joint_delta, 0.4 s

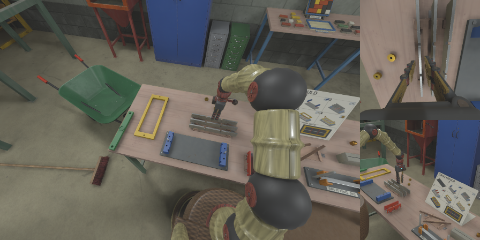R joints -14 25 28 84 0 43 -80, 629 145 79, 1 0 -100, -100 -7 -1, 28. Torso joints 255. Base. Camera 45 214 872, 51 16 -85, 30 -95 0

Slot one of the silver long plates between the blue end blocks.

R499526513491499473499479 B500500500
